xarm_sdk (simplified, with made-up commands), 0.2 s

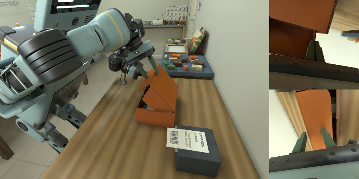R 542 -6 183, 49 0 -87, -87 0 -49, 43. L 536 100 114, 95 2 -32, -3 100 -3, 2. Base. Camera 642 -556 438, -26 82 -51, 96 28 -5
right.set_servo_cartesian([541.5, -6.4, 183.0, -150.9, -0.3, -89.9])
right.set_gripper_position(336)
left.set_servo_cartesian([535.6, 100.1, 113.8, -174.2, 71.1, -172.7])
left.set_gripper_position(14)
base.move(0.0, 0.0, 0.0)

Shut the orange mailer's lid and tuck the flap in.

right.set_servo_cartesian([543.3, -7.2, 178.9, -151.1, -0.2, -90.1])
right.set_gripper_position(338)
left.set_servo_cartesian([536.2, 100.3, 114.7, -174.1, 71.1, -172.4])
left.set_gripper_position(12)
base.move(0.1, 0.0, 0.0)
